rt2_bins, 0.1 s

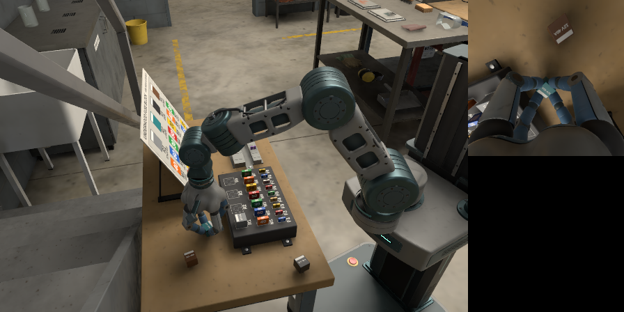R 575 -147 39, 0 0 -100, 12 -99 0, 21, tips 0 -20 156, 20 0 157, 0 21 157, -20 0 157. Base. Camera 760 437 745, -33 -71 -62, -89 46 -5

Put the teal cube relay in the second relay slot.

0 128 128 135 128 128 128 245 128 128 128 128 128 128 128 128 128 128 128 128 128 128 128
